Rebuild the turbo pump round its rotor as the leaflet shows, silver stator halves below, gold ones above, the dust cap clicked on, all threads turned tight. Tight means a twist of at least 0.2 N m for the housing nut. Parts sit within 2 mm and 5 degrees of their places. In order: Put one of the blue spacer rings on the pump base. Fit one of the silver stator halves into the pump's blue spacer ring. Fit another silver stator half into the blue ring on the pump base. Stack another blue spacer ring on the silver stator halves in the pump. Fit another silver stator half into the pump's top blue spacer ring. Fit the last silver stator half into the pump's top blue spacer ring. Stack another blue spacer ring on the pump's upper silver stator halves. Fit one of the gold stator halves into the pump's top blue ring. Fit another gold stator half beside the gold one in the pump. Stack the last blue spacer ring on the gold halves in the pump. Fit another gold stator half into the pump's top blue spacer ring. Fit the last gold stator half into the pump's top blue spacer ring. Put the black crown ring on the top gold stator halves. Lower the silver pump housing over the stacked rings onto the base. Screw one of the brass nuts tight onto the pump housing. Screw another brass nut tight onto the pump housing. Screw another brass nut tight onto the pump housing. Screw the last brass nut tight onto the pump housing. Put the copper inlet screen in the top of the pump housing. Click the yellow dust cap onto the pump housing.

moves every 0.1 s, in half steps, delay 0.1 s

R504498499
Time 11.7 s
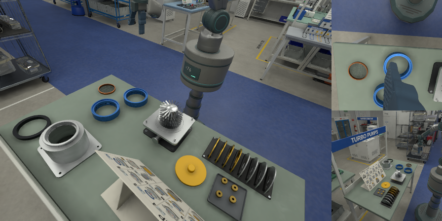C543 R475574476501600500566500425090e552459502

B504500500
B513500500
B527499500
R497500496 B540499500
B551498501
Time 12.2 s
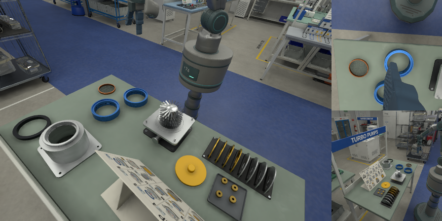C543 R470573472500600500566500425090e547459498

B558498501
B563498501
B565498500
B563498500
B558499500
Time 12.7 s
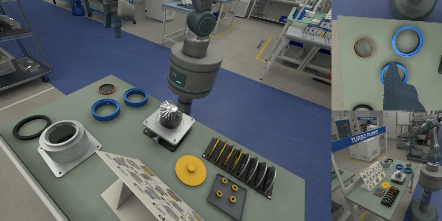C543 R443574450501600500566500425090e520459476

B550499501
B539499501
B526499500
B513500500
hold
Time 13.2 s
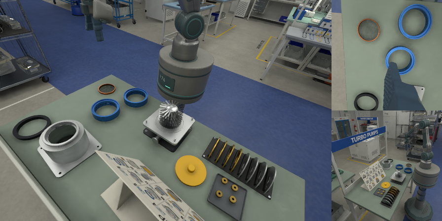C543 R430574438501600500566500425090e507458464

hold
hold
hold
hold
hold
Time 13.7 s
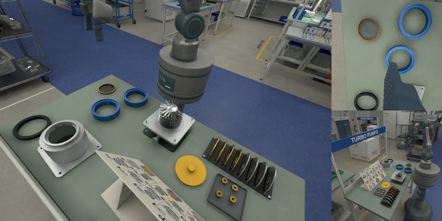C543 R430574438501600500567499425090e506459464

hold
hold
R502506500e496510499
R502522500e496524499
R504538499e496540499
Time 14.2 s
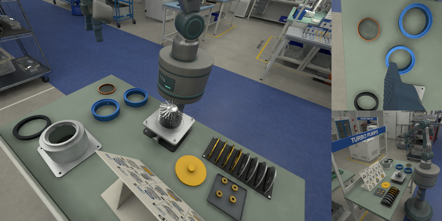C543 R430575438501600500567500425090e507459464

R504550499e493548497
R504554501e491550497
R502548502e493548497
R502540502e498546498
R502538500e500544498
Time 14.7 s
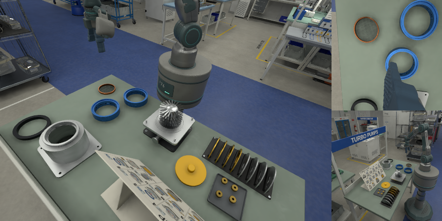C543 R430589438501600500567499425090e506472464

R504536499e500544500
R504526499e504540499
hold
hold
hold
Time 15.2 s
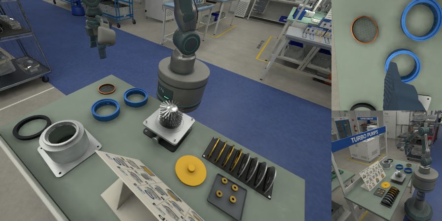C543 R430594438501600500567500425090e507480464

hold
hold
R515518506496498499500
R528540512491498495488
R544566522486498490500
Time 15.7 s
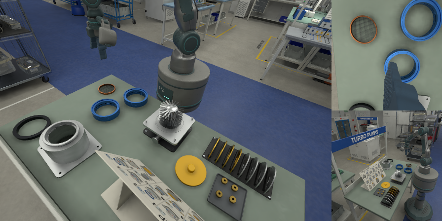C543 R432597439502600498567498426090e506479464

R552582527484498488467
R559592530484498488500
R559594530486498488463
R559592530488500488500
R559592530490504489484
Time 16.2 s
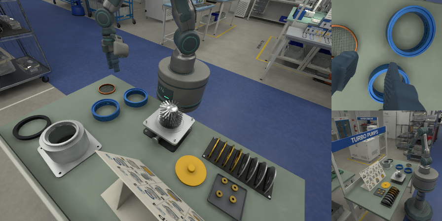C543 R445619446512598485567481428037e499482467

R559592530493504491500
R557588528493504493500
R548572523495502495500
R535550519497502496500
R520526509
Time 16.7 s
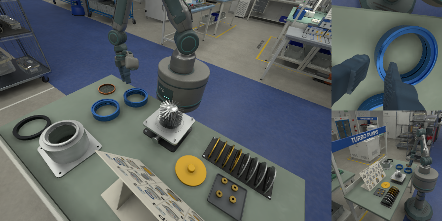C543 R458642453519596478563471428027e482491470

hold
hold
hold
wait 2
R504496499
hold
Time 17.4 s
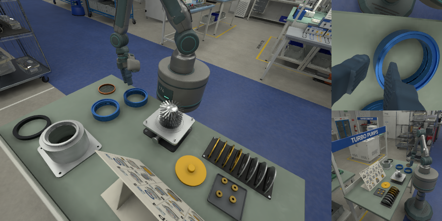C543 R459643453519596478563471428027e481492470

hold
hold
R505518495
R506540489
R510554484
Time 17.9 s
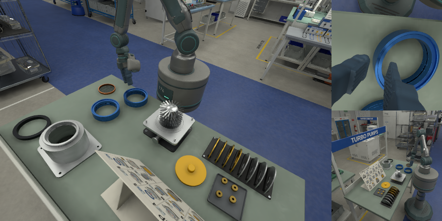C543 R459644453519596478563471428027e480493469

R510552486
R511544490
R507534495
R504518499
R502504502
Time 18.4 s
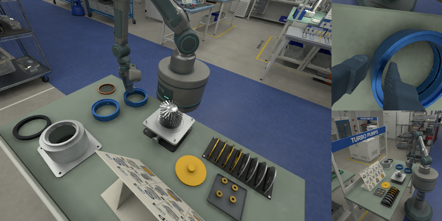C543 R461657450520596478563471428027e468502466

hold
hold
R502498500500500500473
hold
hold
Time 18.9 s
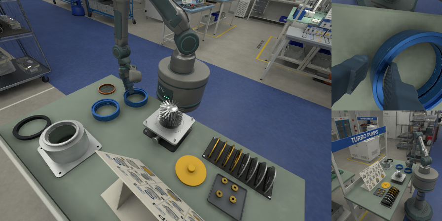C543 R461657450519596478563471428023e468502466

R502498500
hold
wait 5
R504496499
hold
hold
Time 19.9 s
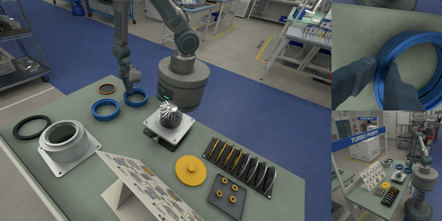C543 R461658450519596479563471428017e468502466

hold
R502476502
R501454504498502500500
R493442519498510498500
R481446537499520496500
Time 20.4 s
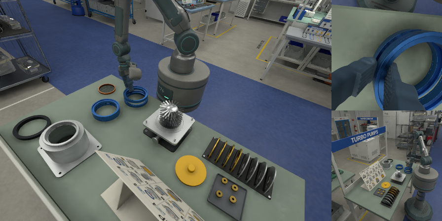C543 R461651451518596478561471426017e474497468

R466466558499532496500
R460490569501538496500
R455504578500540498500
R452506582500538498500
R450504586500538500500
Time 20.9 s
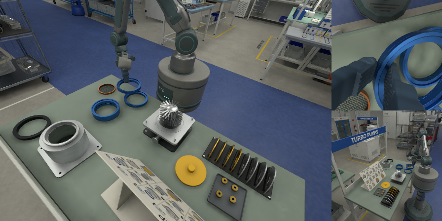C543 R450648469513595472534469411017e474497483

R449506589502538500500
R445506593502538502500
R444506599502538502500
R440506602501538504500
R442508600501538504500
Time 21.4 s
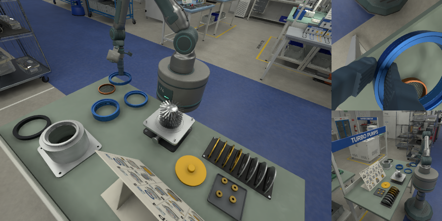C543 R437650491504595470505470405017e472501496

R445512593501534504500
R452520582502530502500
R470532553502518502500
R487538522500508502500
R498526502500502502500
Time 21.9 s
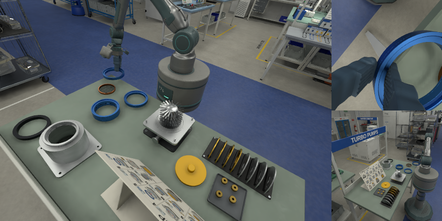C543 R425657510496596471482470406017e468511509

hold
R502496500
hold
R502498500
R502502500
R502508500
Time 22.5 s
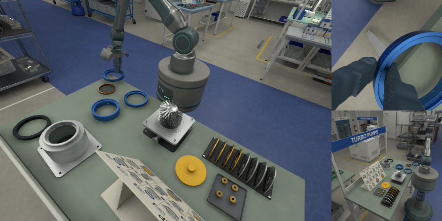C543 R425659510495596471482471406017e467512510

R502512502
R502512502
hold
hold
R504496499
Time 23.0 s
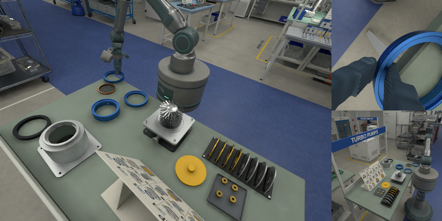C543 R425662511495596471482471406017e465514511

hold
hold
R502496500
R502498500500500500513
hold
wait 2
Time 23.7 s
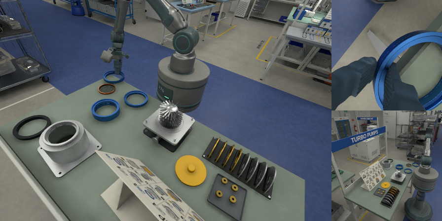C543 R425662511495596472482471406023e465514511

hold
hold
R502494500496500503500
R502488498488500504500
R502486498478500503500
R502488498468500505500
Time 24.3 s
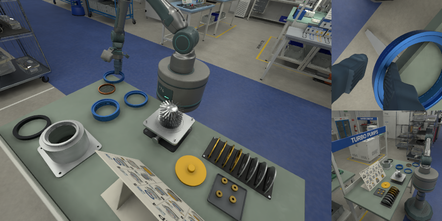C543 R425662510494595468483468407030e466515512

R502490498461500508500
R502490498459500508500
R504490499459500508500
R504490499461500508500
R502490502461502508500
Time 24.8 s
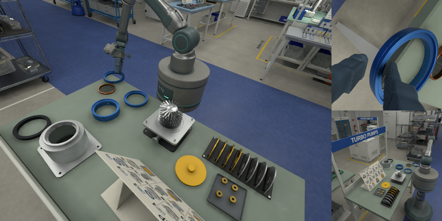C543 R425659510489579440485439422030e467523524

R502490502461500508500
R503490504459500508500
R503492504459500508500
R505492503458500506500
R504494501460500506500
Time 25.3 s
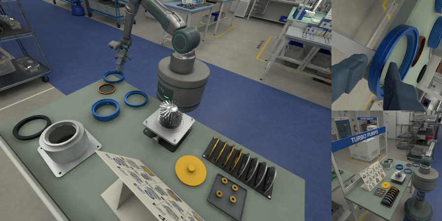C543 R424657511484553417490415448030e467538537

R502494502461500508500
R503494504461502508500
R505496503461502508497
R505498503461500508500
R502498502465500507500
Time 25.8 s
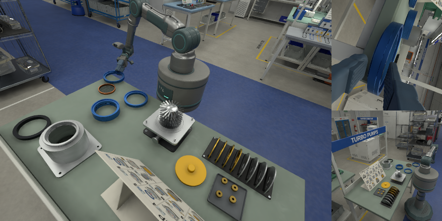C543 R425656512482520404496402480029e467558545

R502500500470500504500
R502500498480500503500
hold
R502498500
hold
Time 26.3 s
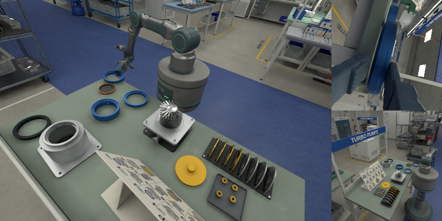C543 R425657512482498402500400502027e466572546

R502498500500500500473
hold
hold
hold
hold
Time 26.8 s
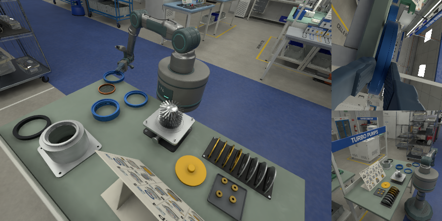C543 R425657512482498402500400502018e466572546

hold
R502480500
R504462497
R509434491
R517418477495500497500
R532412455493498493500
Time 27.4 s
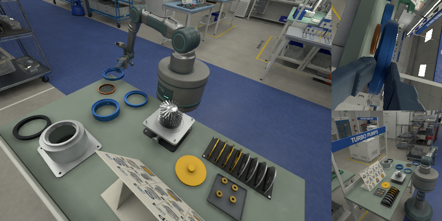C543 R426648511481499402500400501018e466565546

R545416433488498490500
R551420422488496490500
R553422419490494489500
R555424419493492491500
R556426417493492493500
